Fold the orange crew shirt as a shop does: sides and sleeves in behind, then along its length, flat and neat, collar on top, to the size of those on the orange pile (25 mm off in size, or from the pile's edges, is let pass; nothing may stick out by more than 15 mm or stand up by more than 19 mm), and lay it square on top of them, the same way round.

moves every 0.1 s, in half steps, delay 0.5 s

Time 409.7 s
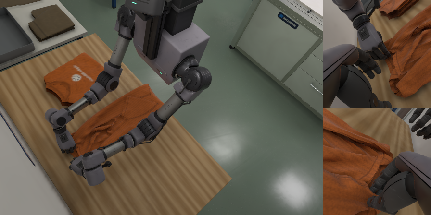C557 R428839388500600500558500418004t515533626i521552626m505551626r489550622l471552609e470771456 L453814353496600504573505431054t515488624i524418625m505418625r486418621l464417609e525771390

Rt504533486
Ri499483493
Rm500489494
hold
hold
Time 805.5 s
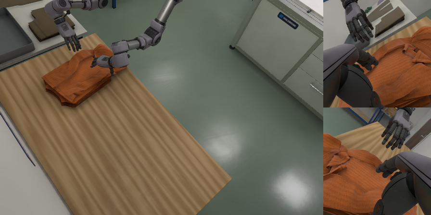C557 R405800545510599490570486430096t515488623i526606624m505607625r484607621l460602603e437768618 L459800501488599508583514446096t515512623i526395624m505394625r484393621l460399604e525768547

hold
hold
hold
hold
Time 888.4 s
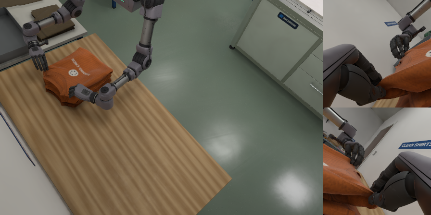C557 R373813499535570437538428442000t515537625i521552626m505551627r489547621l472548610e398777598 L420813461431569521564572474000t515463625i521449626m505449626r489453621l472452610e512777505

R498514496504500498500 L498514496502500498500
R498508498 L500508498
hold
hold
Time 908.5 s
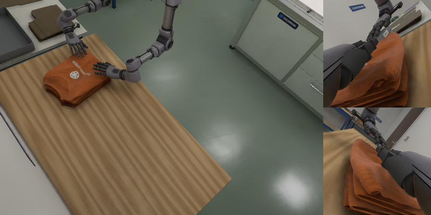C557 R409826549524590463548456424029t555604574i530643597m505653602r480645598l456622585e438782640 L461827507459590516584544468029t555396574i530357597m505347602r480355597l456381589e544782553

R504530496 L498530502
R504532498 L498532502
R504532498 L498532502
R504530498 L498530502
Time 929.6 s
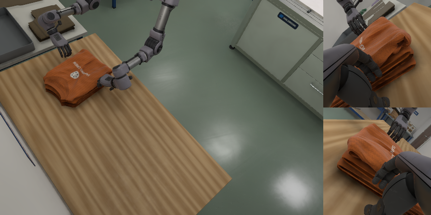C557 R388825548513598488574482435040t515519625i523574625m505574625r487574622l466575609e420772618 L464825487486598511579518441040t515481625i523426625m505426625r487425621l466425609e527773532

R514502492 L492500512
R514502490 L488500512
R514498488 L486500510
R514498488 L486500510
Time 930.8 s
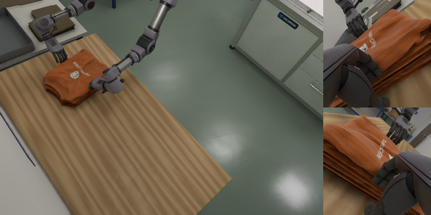C557 R386825535513598488574482435040t515519625i523574625m505574625r487574622l466575609e418766606 L453825482486598510579518441040t515481625i523426625m505426625r487425621l466425609e516766527

R490470516 L518470494
R500458512 L510458502
R504452510 L508452506
R504454508 L508454506
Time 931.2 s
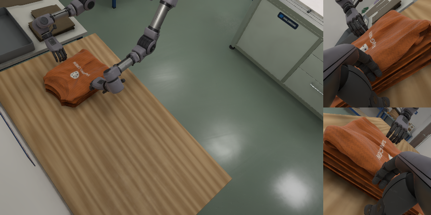C557 R384824537513598488574482435040t515519625i523574625m505574625r487574622l466575609e417767608 L455824480486598510579518441040t515481625i523426625m505426625r487425621l466425609e518767526

R510460500502500500500 L500460512
R522466494502502500500 L490466518500498498500
R532464490 L482464528500496498500
R534460488502504502500 L480460532500496498500
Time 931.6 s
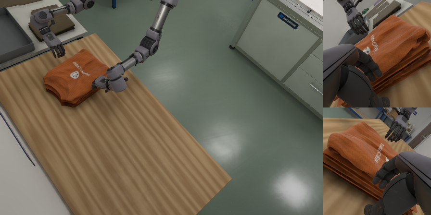C557 R383816541513598488574482435040t515519625i523574625m505574625r487574622l466575609e417768613 L459816479486598510579517441040t515481625i523426625m505426625r487425621l466425609e522768527

R536458486502504502500 L480458532500496498500
R536458488502504502500 L480458530498496498500
R532464490 L482464528498498498500
R526470490502502500500 L486470524500498498500
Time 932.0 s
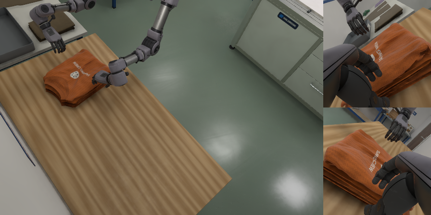C557 R387807541512599488573483434040t515519625i523574625m505574625r487574622l466575609e420770613 L458807483486599510579517442040t515481625i523426625m505426625r487425621l466425609e523770530

R514482494502502500500 L492482514
hold
hold
hold
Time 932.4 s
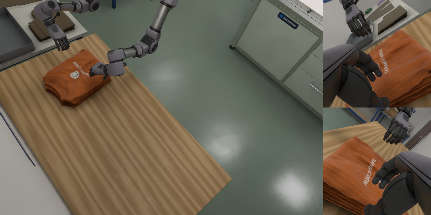C557 R393799538510599489572485432040t515519625i523574625m505574625r487574622l466575609e425772612 L454799489487599508581515444040t515481625i523426625m505426625r487425621l466425609e520772534

R510500512 L510500512
R522500524 L520500524
R530502536 L530502536
R530502538 L530502538
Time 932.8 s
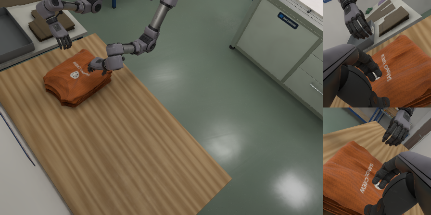C557 R397795537510599490571486431040t515519625i523574625m505574625r487574622l466575609e427772610 L452795492488599508582514444040t515481625i523426625m505426625r487425621l466425609e518772536

R526500534 L526500534
R524500530 L522500530
R514500516 L514500518
hold
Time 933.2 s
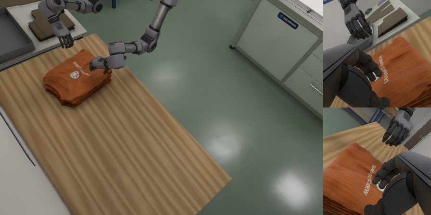C557 R401795542510599490571486431040t515519625i523574625m505574625r487574622l466575609e431775614 L456795497488599508582514444040t515481625i523426625m505426625r487425621l466425609e521775540

R498500498
R500500500
Li500499500
Lt515494500i501489500m500495501r500499500
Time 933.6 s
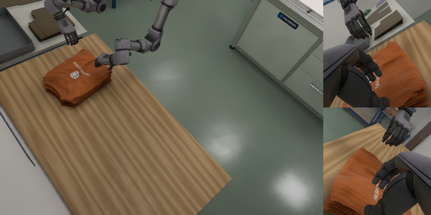C557 R406795548510599490571486431040t515519625i523574625m505574625r487574622l466575609e434778620 L461795503488599508582514444040t515481625i523426625m505426625r487425621l466425609e526778545

Lt540475493i503468497m500479503r499487502l499496500
Lt551453478i506446484m500445495r497463498l496482496
Lt537438461i505449477m500432479r495446487l493469489
Lt502437456i504465476m500447475r495447476l491461479
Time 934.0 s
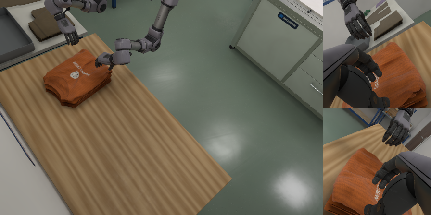C557 R405795548510599490571486431040t515519625i523574625m505574625r487574622l466575609e434778620 L461795503488599508582514444040t515481625i523426625m505426625r487425621l466425609e526778545

Lt484457470i502484485l494474484
Lt484480487i501492492m500491491
Lt492494497r499495495l499494494
Ri500501500 Lt500500499i500499499l499496495
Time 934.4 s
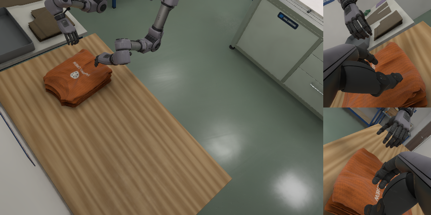C557 R405795548510599490571486431040t515519625i523574625m505574625r487574622l466575609e434778620 L461795503488599508582514444049t570438605i528374613m505373622r483390620l462408606e526778545

Rt515507500i501511501m500505501r500501500 Lt501500499
Rt540526493i503532497m500521503r499512501l499504500 Lt499500500
Rt551547478i506554483m500555495r497530500l497513498 Lt499499500
Rt537562461i505551477m500568480r494557485l492535487
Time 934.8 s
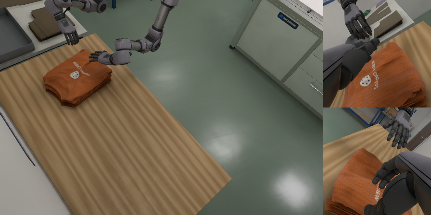C557 R405795548510599490571486431040t515519625i523574625m505574625r487574622l466575609e434778620 L461795503488599508582514444030t556397575i530357597m505347603r480357599l456381589e526778545

Rt501563456i504534478m500553475r495552480l492537482
Rt488540471i502516486r496537478l494527483
Rt487518488i501508492m500508492l497512490
Rt492506497m500503496r499507493l498507493
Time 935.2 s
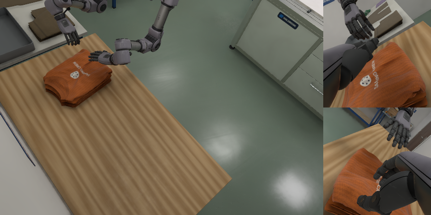C557 R405795548510599490571486431046t554541619i526606622m505599629r486587623l465580609e434778620 L461795503488599508582514444030t556396574i530357597m505347602r480355598l456378585e526778545

R500502500m500502498l499505495 L500502500500498500500
R502512502496504498500 L502512502502494504500
R504524502494510496500 L502524504502492506500
R506536506492512494500t501500500 L504534506504488508500
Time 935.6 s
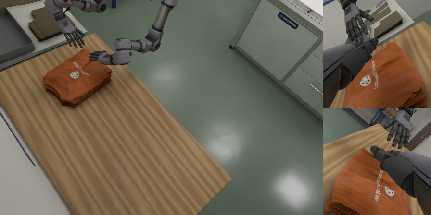C557 R405795548510599490571486431031t561600577i530641600m505651605r480641602l457616592e434778620 L461795503488599508582514444029t556396574i530357597m505347602r480355598l456378585e526778545

R506540504490514492500t500500499 L504540506504486512500
R508544504488516492500t501500500 L504544508504484514500
R508548506486518492500t499500500 L504550510506482514500
R508550506486518492500 L504550510506482516500
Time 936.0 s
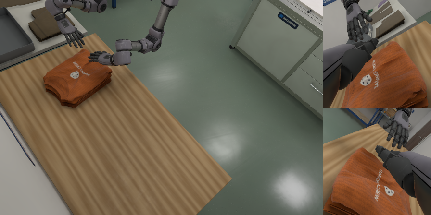C557 R406798548511599487568483429030t556604575i530644597m505654602r480645598l456622586e435779622 L461798503486599509584517448029t556396574i530357597m505347602r480355598l456378585e528779546

R508552506486518492500 L504552510506482516500
R510550504488518492500t498501500 L504550508504482514500
R508550506488518492500t498501500 L502548508504482514500
R506548506488516492500t499501500 L502546508504484514500
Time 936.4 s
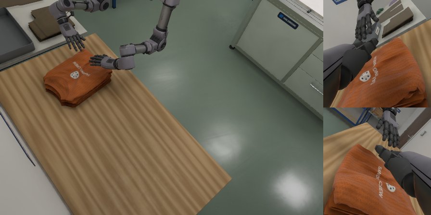C557 R408807548515596478558473423030t557603574i530644597m505654602r480645598l456622586e438782632 L462807505476596510587526459029t556396574i530357597m505347602r480355598l456378585e537782552

R506542504488514492500 L504542508504486512500
R506534502490514494500 L502536506504488510500
R506530502492512496500t501500500 L502530506502490510500
R504526500 L502526504502494506500
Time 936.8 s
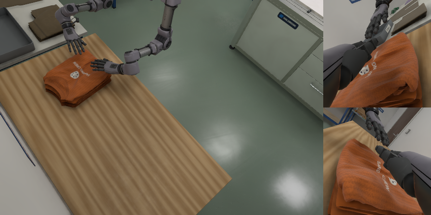C557 R410818549517593466545462419030t555604575i530644597m505654602r480645598l456622586e443783641 L462818507464593510588538472029t556396574i530357597m505347602r480355598l456378585e546783558

R502524500 L500522502
R500524498t499500500 L496524498
R500528498 L498530500
R502534500t498501500 L500534502
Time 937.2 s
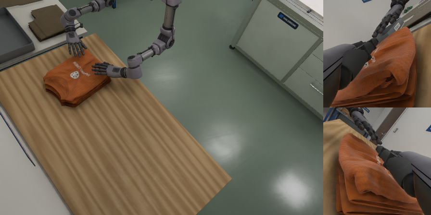C557 R411826549518589458535454418030t556604574i530644597m505654602r480645598l456622586e446784646 L462826508455589509587546482029t556396574i530357597m505347602r480355598l456378585e550783561

R502536500t499501500 L500534500
R500532500 L498532500
R500530498t499500500 L498532500
R500528500t501499500 L500528502
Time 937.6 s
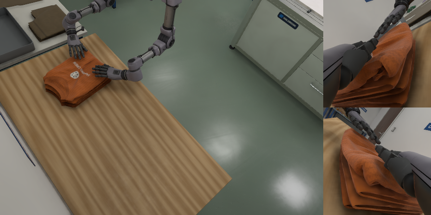C557 R411832549518589457534454418030t557603574i530644597m505654602r480645598l456622586e446784645 L462832508454589509587547483029t556396574i530357597m505347602r480355598l456378585e549783561

R502524500t500499500i500499500 L500524502
R502518502t501500500i500498501 L502516502
R502516504i500498502r500499501 Lr500502502
Ri500498501m500498502
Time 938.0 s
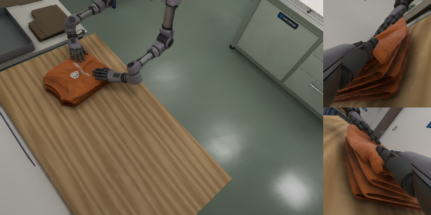C557 R411839549518588457534453418030t555604574i530644596m505654602r480645597l456622586e445783643 L461839508454588509587547483029t556396574i530357597m505347602r480355597l456378585e547783560

Ri500497501r500498502 Lr500503502l500501502
Rt501499501 Lm500501501r500503503
Rm500498502 Lt500501501
Rr500498502 Lr500503503
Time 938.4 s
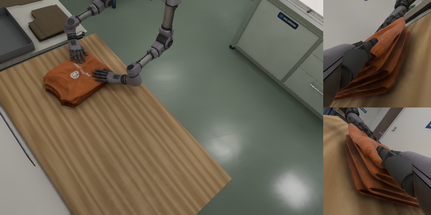C557 R411841548519587455534451420030t555604574i531645595m505655601r480646596l456622585e444783643 L461841508453588510586548483029t556396574i530357597m505346601r480354596l456377584e547783559

Ri500496503 Lr500503504l500501501
Rm500497503r500498502
Ri499496505 Lr500503504
Rr500498503
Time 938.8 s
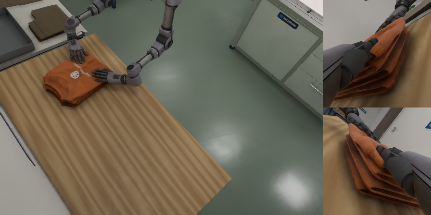C557 R411841548519587455534451420030t556604574i531645594m505654601r480645597l456622585e444783643 L461841508453588510586548483029t556396574i530357597m505346602r480354596l456377585e547783559

Rl500499500 Ll500501501
Ri499496506
Ri499495507m500498503r500497503 Lt502500500
Ri499495507 Lr500504504
Rt499500500i499496506l500499501 Ll500501501
